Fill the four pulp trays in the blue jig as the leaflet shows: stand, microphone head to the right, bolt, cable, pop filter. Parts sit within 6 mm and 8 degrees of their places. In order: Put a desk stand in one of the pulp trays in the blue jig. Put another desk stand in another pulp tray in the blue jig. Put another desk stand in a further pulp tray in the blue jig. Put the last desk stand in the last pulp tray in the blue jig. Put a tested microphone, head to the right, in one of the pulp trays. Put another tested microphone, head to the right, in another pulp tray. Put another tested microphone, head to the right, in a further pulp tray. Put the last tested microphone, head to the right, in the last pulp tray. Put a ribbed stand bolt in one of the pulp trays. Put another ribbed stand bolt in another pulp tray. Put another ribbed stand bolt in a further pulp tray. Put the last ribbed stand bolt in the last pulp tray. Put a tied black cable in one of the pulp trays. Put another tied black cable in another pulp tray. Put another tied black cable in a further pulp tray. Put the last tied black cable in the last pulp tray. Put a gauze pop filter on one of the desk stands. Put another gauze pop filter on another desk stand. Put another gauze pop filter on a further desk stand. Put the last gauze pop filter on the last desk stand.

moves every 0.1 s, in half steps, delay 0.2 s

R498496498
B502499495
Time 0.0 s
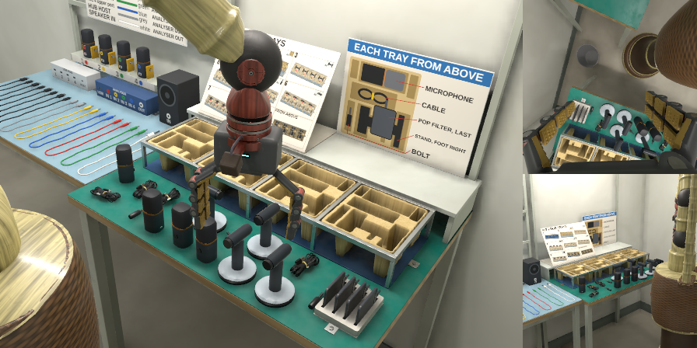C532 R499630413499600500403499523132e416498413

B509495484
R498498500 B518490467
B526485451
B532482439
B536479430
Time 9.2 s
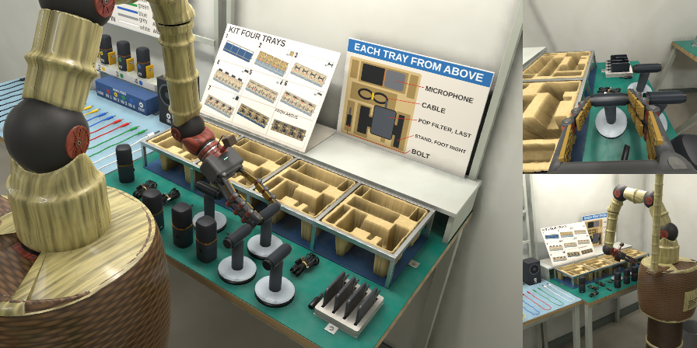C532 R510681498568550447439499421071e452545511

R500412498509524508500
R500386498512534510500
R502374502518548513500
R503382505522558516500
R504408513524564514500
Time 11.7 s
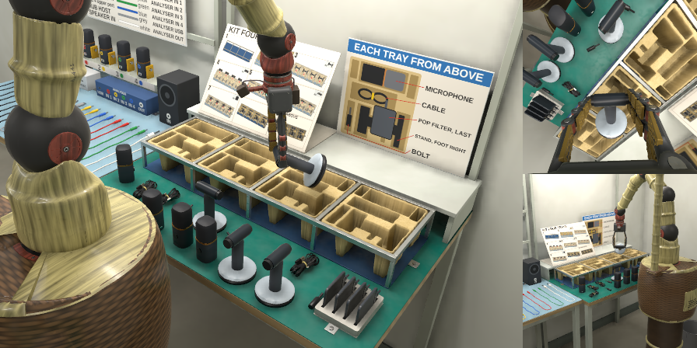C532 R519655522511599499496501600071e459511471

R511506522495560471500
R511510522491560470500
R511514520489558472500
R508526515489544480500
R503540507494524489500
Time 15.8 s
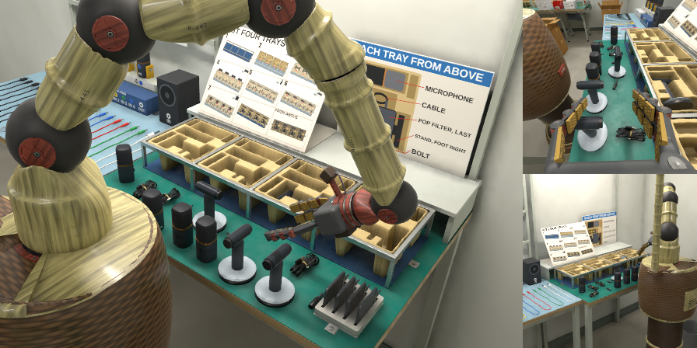C532 R520672471433553552561499579092e509547434

R493496454520498528500
R493498479
hold
hold
hold
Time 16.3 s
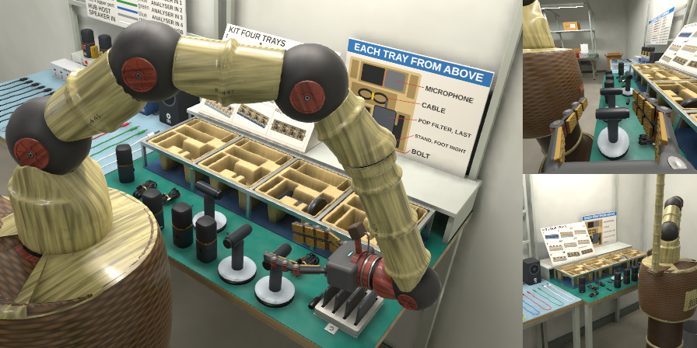C532 R520671455422518560561500579092e519569421

hold
hold
R496496501
R494496501
hold
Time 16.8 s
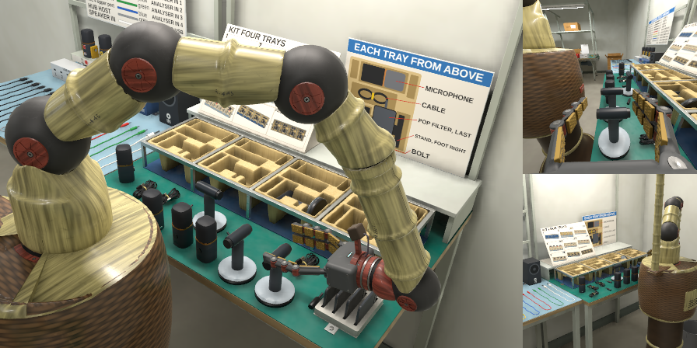C532 R520672455422518560561500579092e519570421

hold
hold
R497518508
R496540513500502502500
R496552512
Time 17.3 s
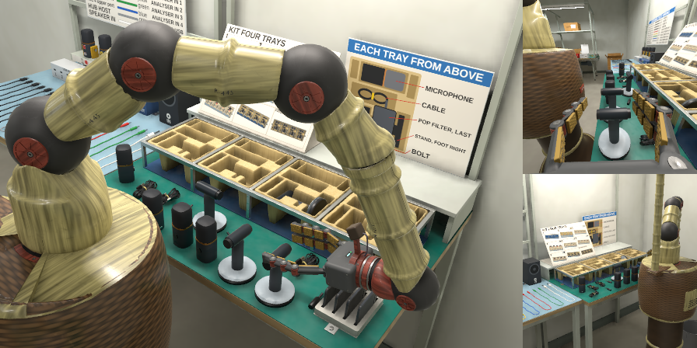C532 R519672455422518560561500579092e519569421

R497546504502502500460
R498526500500500498460
R496508499500500498460
hold
hold
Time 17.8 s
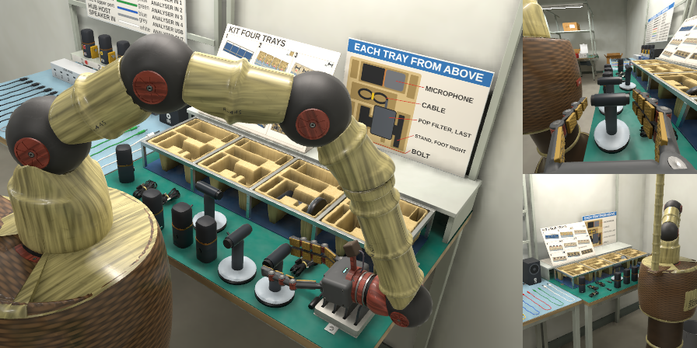C532 R519682457422517560561500579092e521579421

R498496500500500500460
R498496500500500500460
R498498500500500500460
R496498499500500500490
R496498499500500500490
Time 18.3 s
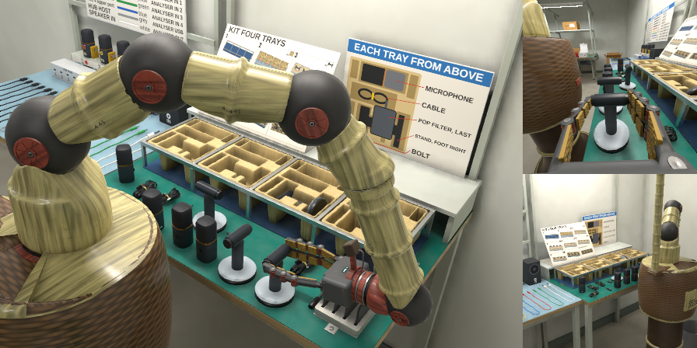C532 R519682457422517560561500579072e521579421

R496498499500500500490
hold
R496494499
R496472499498500498500
R498442500495500493500
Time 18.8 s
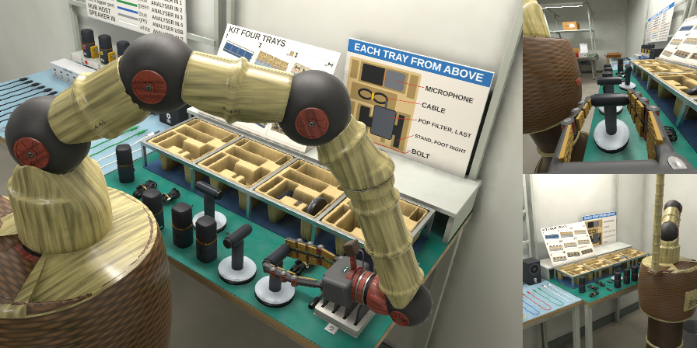C532 R519682457422517560561500579071e521579421

R503404505489500484500
R512382512480500476500
R533388532470500462500
R554414552462498451500
R572452569457498444500
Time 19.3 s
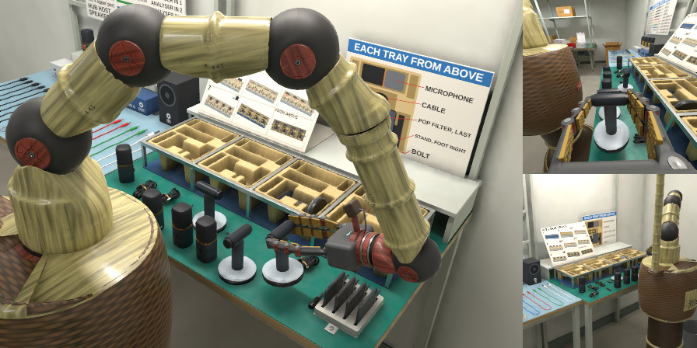C532 R521664458426534558562501578071e514558423

R582482577455500440500
R586500579455500440500
R586502577455500440500
R584504577456500438500
R584504579456500438500
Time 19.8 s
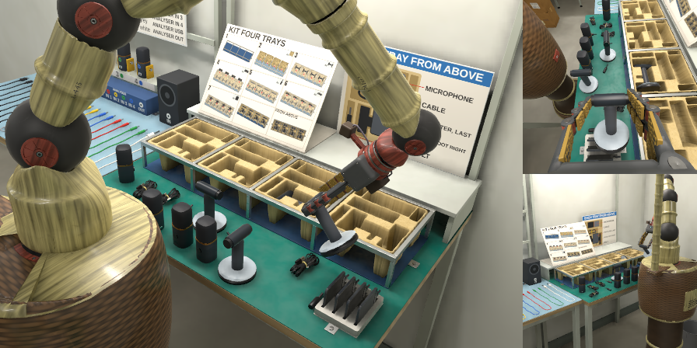C532 R540657476454582533561502579071e497529441

R584506579456500438500
R579510576459500442500
R556524554472500459500
R528536529486498477500
R507530505496498489500
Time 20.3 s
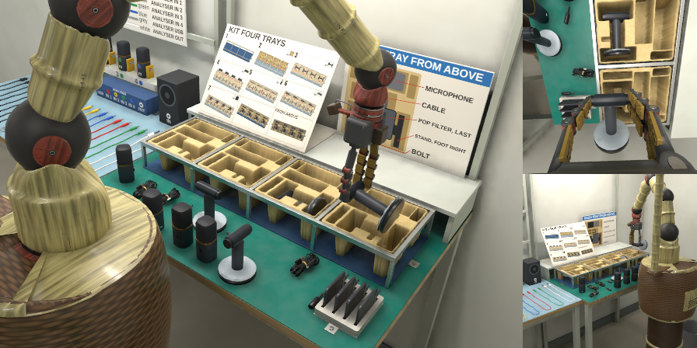C532 R561660496501600497562501579071e486524462

hold
hold
hold
hold
hold
